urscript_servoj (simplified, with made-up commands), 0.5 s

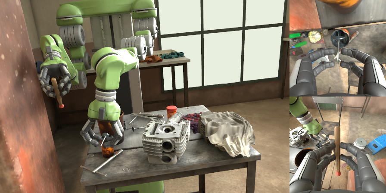R joints 0 -27 78 87 46 -102 110, 585 -135 224, 78 25 -58, 31 -95 0, 7, tips 18 -11 146, 18 12 146, -18 12 145, -18 -12 145. L joints -12 63 15 17 48 -111 -45, 705 16 66, 3 -21 -98, 5 98 -21, 12, tips 19 14 131, 18 -14 131, -18 -15 131, -18 14 130. Torso joints 509. Base. Camera 1317 167 398, -96 -1 -29, 2 100 -9
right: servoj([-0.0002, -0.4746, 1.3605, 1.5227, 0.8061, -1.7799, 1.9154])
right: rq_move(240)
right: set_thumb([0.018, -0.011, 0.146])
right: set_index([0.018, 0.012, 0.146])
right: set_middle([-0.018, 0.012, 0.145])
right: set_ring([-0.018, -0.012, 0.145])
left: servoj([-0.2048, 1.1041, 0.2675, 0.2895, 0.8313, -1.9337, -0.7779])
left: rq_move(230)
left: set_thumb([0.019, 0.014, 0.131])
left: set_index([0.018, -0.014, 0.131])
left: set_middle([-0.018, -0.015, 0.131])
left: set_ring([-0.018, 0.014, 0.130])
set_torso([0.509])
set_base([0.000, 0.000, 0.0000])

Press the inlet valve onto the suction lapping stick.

right: rq_move(255)
right: set_thumb([0.018, 0.014, 0.132])
right: set_index([0.018, -0.026, 0.120])
right: set_middle([-0.018, -0.023, 0.123])
right: set_ring([-0.018, 0.022, 0.126])
left: servoj([-0.2049, 1.1026, 0.2693, 0.2899, 0.8315, -1.9342, -0.7776])
left: rq_move(255)
left: set_thumb([0.019, 0.006, 0.131])
left: set_index([0.018, -0.005, 0.131])
left: set_middle([-0.018, -0.005, 0.131])
left: set_ring([-0.018, 0.005, 0.130])
set_base([0.000, 0.000, -0.0002])
